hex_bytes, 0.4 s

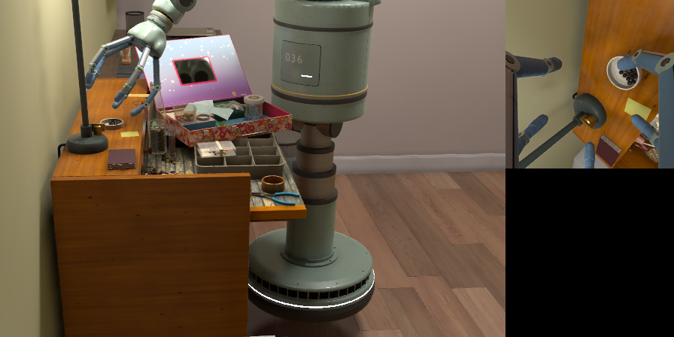R -321 447 1526, -51 73 -45, 80 22 -56, 119, tips 0 -67 192, 63 -20 192, 38 53 191, -39 53 191, -63 -20 192. Camera 641, 1 38 93, 100 -2 0

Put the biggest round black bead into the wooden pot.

80E9806C67F38587F256A800800800800800800800800800800800800800800800
